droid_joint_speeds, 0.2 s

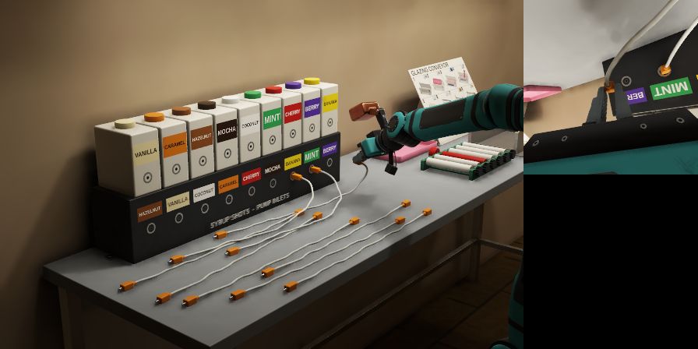R joints 34 -8 118 25 16 -28, 636 -355 105, 75 -36 -56, 44 90 2, 14. Camera -175 1549 700, 49 -82 -30, -86 -51 -2

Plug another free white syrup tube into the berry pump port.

[0.12, 0.03, -0.02, 0.96, 0.31, -1.25, 0.93]
